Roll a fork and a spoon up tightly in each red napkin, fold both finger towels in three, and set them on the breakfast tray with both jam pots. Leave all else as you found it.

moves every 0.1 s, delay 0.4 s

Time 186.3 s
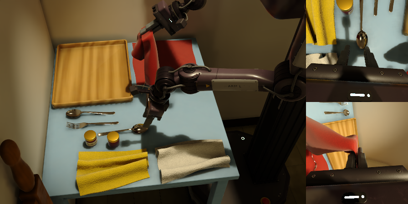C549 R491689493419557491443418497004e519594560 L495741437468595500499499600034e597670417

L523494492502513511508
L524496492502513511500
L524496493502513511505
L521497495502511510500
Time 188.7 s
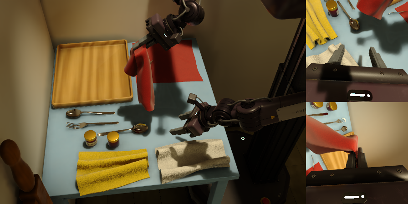C549 R485685468419558491442418500004e523622556 L520735428438571533546499589060e635659398

R504496498488508500500 L507499499501503502500
R504496499487509500500 L506500499501503502500
R505496499486509500500 L506500498502503503500
R505497500485510500500 L507499498502503503500
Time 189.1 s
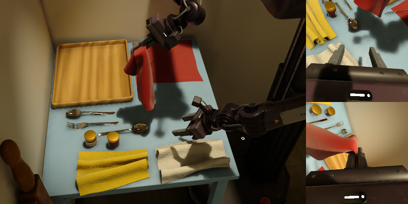C549 R486683466418557490442419512004e523623555 L523735427437568538550498586060e636657396

R506496500484510500500 L507499498501503502500
R506497500484510500500 L506499499501502502500
R506497500485510500500 L506499499501502502500
R506498501486509499500 L507500498501503502500
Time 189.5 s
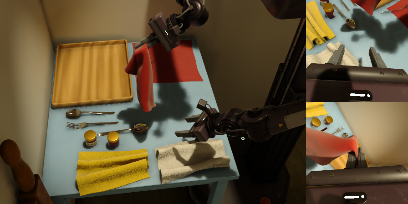C549 R487682465417555490445423533004e523622555 L525735427437565542554498584060e637656394

R506498502487508499500 L507500498502503503500
R507498502488508499500 L506500499502503503500
R508497501488508500500 L506499499501503502500
R509498502488508500500 L506499499501502502500
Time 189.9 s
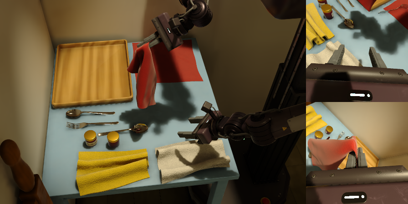C549 R490681465416553490453436560004e521620553 L528735425436562546557499582060e638655392

R510498502488507499500 L507499499502502502500
R511498502487507499500 L507499498502503503500
R512498502487508500500 L507500498501503503500
R512498502488508500500 L507500499501503502500
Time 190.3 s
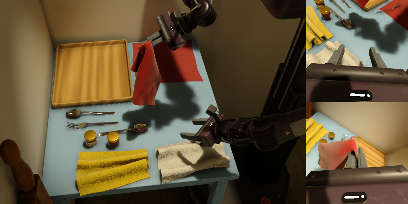C549 R492680465415552490459448575004e520619552 L530735425436559550561499579060e638653389

R513499502488507499500 L506499499502503502500
R513499503487507499500 L506499498502502502500
R513499502488507499500 L506499499501502502500
R513499502489507500500 L506499499501503502500
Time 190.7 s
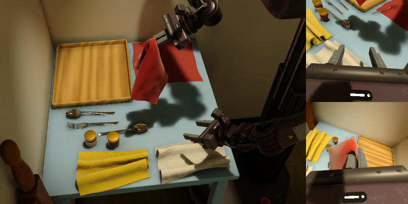C549 R497679465414551490470466589004e518615550 L533735424436555554564499577060e638652387

R512499502491506500500 L506500499501502502500
R509499502493504500500 L504500499501501502500
R505499502496502500500
hold
